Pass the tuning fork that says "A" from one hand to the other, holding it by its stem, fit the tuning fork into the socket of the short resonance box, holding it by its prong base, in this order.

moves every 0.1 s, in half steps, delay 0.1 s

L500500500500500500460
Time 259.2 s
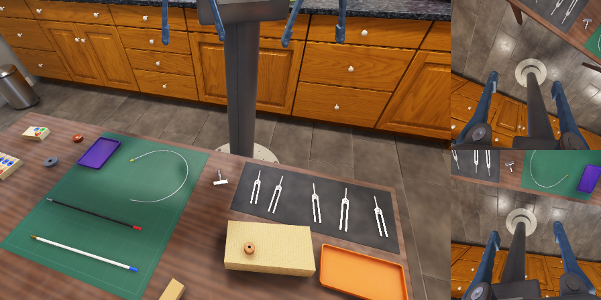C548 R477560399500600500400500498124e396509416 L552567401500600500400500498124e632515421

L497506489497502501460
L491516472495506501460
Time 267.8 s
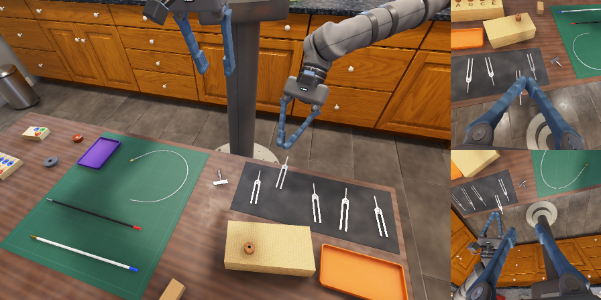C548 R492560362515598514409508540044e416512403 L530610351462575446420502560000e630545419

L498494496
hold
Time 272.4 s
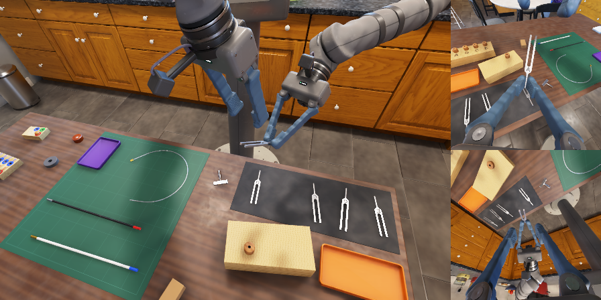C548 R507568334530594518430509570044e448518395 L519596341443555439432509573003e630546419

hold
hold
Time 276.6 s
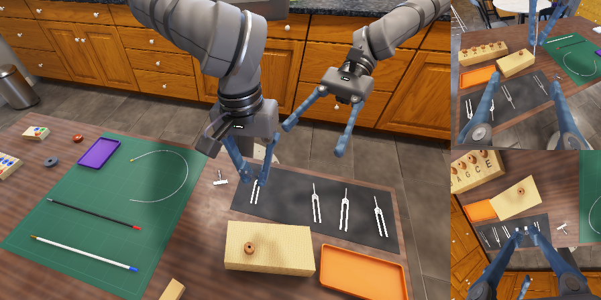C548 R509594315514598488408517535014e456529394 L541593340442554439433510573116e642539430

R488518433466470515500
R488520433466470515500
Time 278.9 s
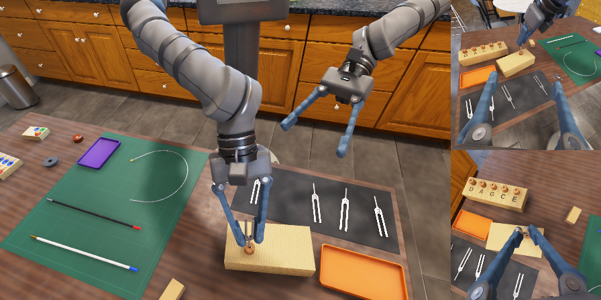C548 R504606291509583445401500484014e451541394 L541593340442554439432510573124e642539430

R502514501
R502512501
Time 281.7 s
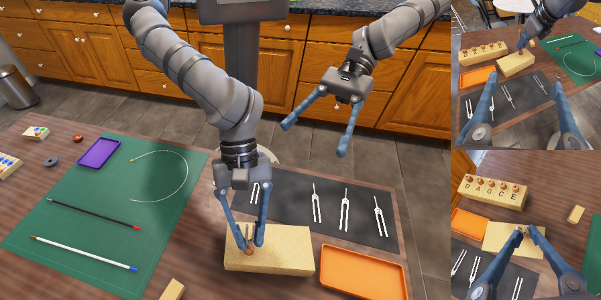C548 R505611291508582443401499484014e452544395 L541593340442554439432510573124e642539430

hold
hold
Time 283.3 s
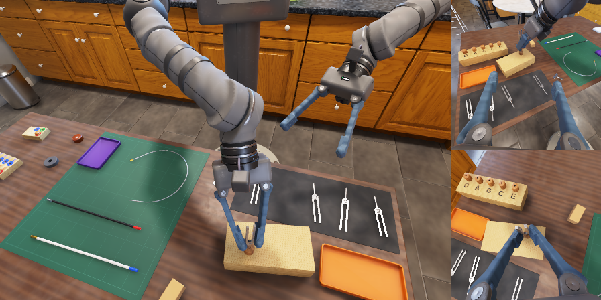C548 R505612291508582444401498484014e452544395 L540593340442554439432510573124e642539430

hold
hold
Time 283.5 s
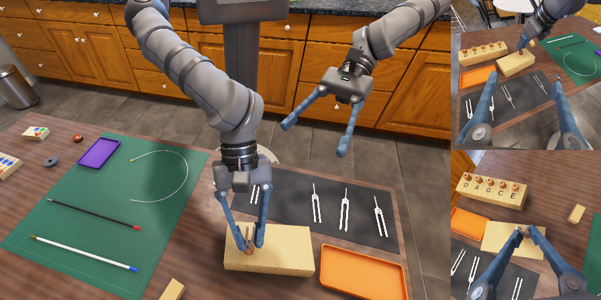C548 R505612291508582444401498484021e453544395 L540593340442554439432510573124e642539430

R500502500
R499498502500500500530
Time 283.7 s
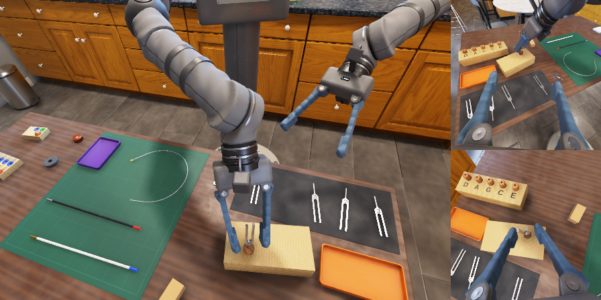C548 R505612291508583444401498484040e453544395 L541593340442554439432510573124e642539430

R498486508
R497466514
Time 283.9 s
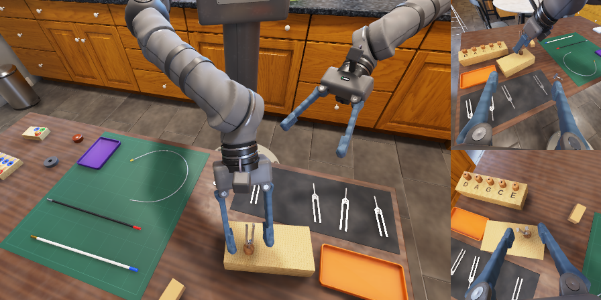C548 R505612291508583444401498484068e453544395 L541593340442554439432510573124e642539430

R496438523
R495418529
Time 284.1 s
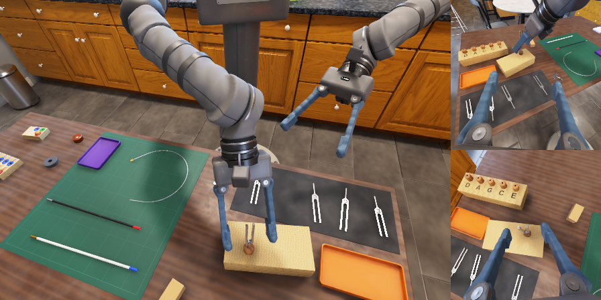C548 R505609292508582444401498484070e451543395 L541593340442554439432510573124e642539430

R495402534
R494400535e451442502
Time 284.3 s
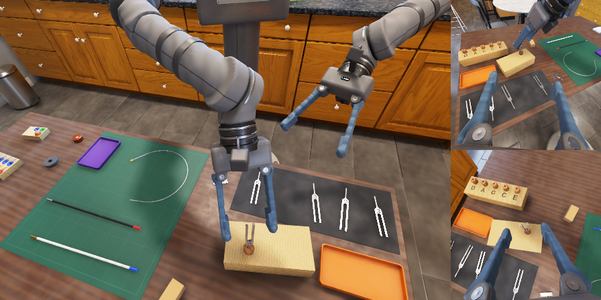C548 R504602295508582444401498484070e446538394 L541593340442554439432510573124e642539430

R496404532
R496412528
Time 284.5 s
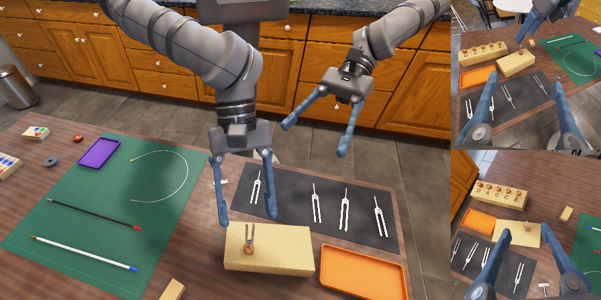C548 R504594298508582444401498484070e442533394 L541593340442554439432510573124e642539430

R498426520
R497444514
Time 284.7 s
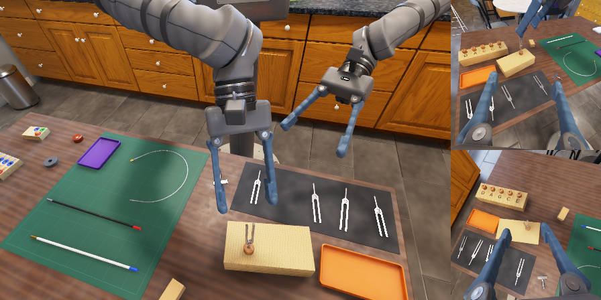C548 R504587300508582444401498484070e439529395 L541593340442554439432510573124e642539430

R500466509
hold
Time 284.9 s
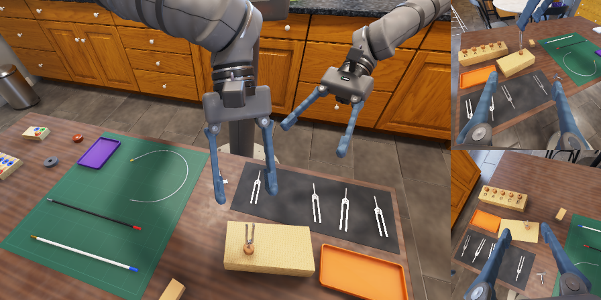C548 R503582301508582444401498484070e438525395 L541593340442554439432510573124e642539430

hold
hold
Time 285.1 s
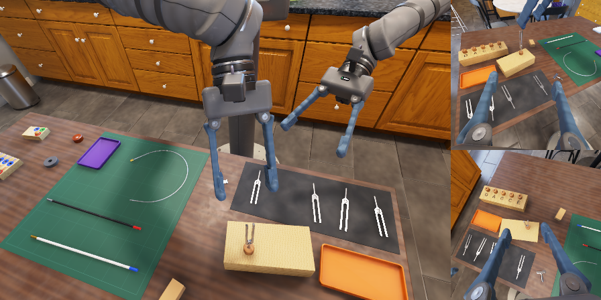C548 R503581302508582444401498484070e437524395 L541593340442554439432510573124e642539430

hold
hold
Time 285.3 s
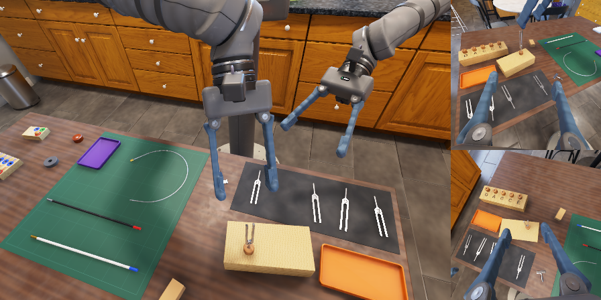C548 R503581302508583444401498484070e438524395 L541593340442554439432510573124e642539430

hold
hold
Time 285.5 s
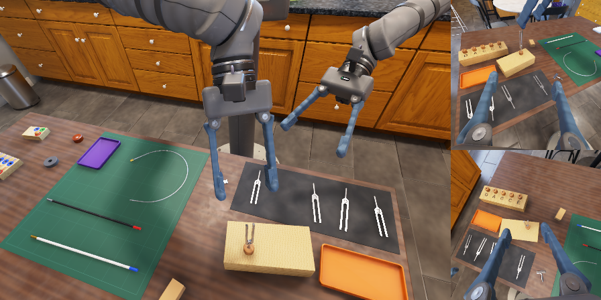C548 R503581302508583444401498484070e438524395 L541593340442554439432510573124e642539430

hold
hold
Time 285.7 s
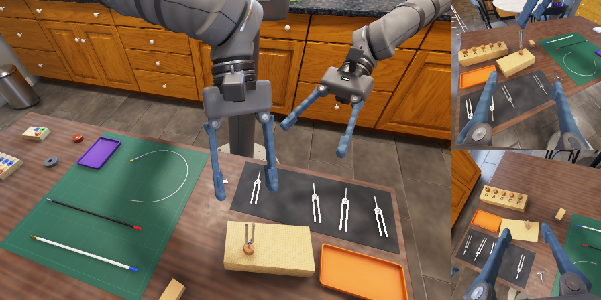C548 R503581302508583444401498484070e438524395 L541593340442554439432510573124e642539430

hold
hold
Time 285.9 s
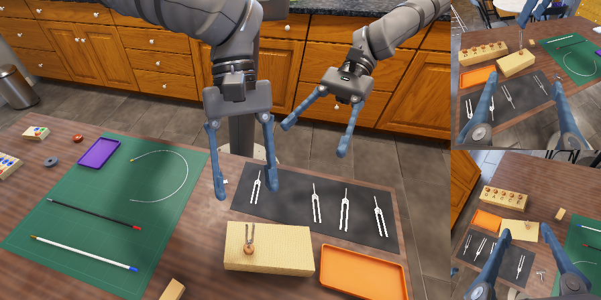C548 R503581302508583444401498484070e438524395 L541593340442554439432510573124e642539430

done
